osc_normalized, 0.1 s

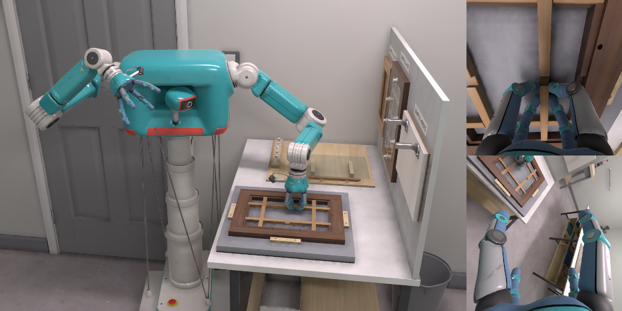R 430 -62 1246, 41 67 -62, 91 -23 34, 126, tips 0 -73 123, 72 0 123, 0 72 123, -72 0 123. L 367 449 840, -3 0 -100, -81 -59 3, 17, tips 0 15 122, 15 0 123, 0 -15 122, -15 0 123. Base. Camera 1961 221 1769, -91 0 -41, 1 100 -1

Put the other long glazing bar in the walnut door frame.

[0.000, 0.000, 0.000, 0.000, 0.000, 0.000, -1.00, 0.000, 0.000, 0.000, 0.000, 0.000, 0.000, 0.000, 0.000, 0.000, 0.000, 0.000, 0.000, 0.000, 0.000, 0.000, 0.000, 0.000, 0.000, 0.94, 0.000, 0.041, 0.022, 0.060, -0.006, 0.031, 0.000, -0.053, 0.028, -0.060, -0.006, 0.031, 0.000, 0.000, 0.000]
